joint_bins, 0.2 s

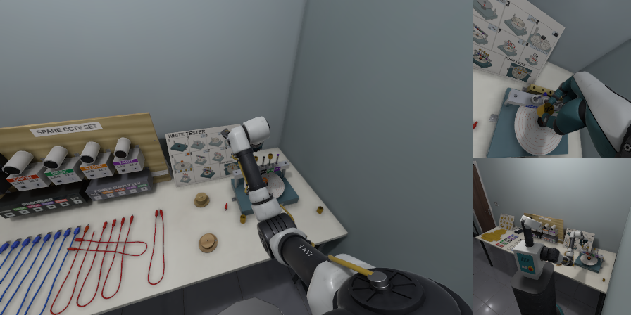R joints 38 12 95 -6 -99 23, 563 -356 274, 0 0 -100, 87 -50 0, 10, tips 16 30 124, 15 65 125, 7 45 63, -10 43 56, -22 42 51. Torso joints 421. Base. Camera 70 -47 736, 70 -35 -62, -45 -89 0

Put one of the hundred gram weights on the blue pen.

128 128 128 128 128 128 0 128 128 128 128 128 128 128 128 128 128 128 128 128 128 128 128 125 119 123
